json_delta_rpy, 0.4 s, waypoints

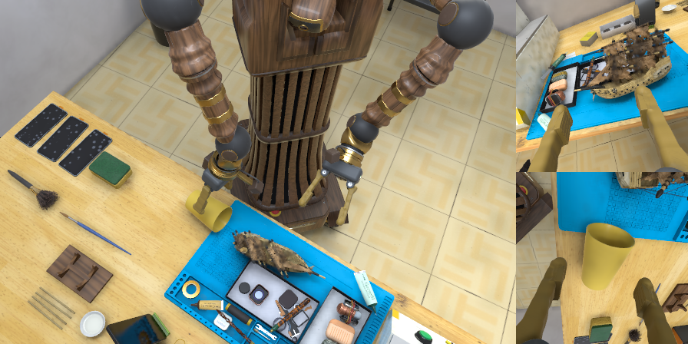R 416 -312 105, 2 -26 -96, 61 -76 22, 85. L 517 -77 125, 67 -60 -44, -69 -72 -8, 80. Camera 884 -325 1036, -47 12 -87, 22 98 2

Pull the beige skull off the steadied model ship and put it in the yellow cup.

{"right": {"position": {"x": 4.7, "y": -16.6, "z": -71.2}, "rotation": {"roll": 0.1, "pitch": -0.5, "yaw": -0.7}}, "left": {"position": {"x": 0.0, "y": 0.0, "z": -0.2}}}
